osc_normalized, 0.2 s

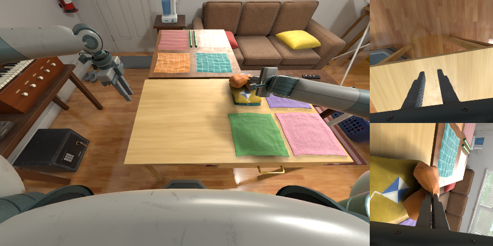R 713 -378 881, 85 -1 -53, 53 0 85, 4. L 571 280 893, 0 -14 -99, 100 0 0, 30. Base. Head 0 57. Camera 125 0 1340, 54 0 -84, 0 -100 0

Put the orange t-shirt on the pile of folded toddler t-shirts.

[-0.027, 0.000, -0.031, 0.000, -0.016, 0.000, 1.00, 0.000, 0.000, 0.000, 0.000, 0.000, 0.000, 0.53, 0.000, 0.000, 0.000, 0.000, 0.000]
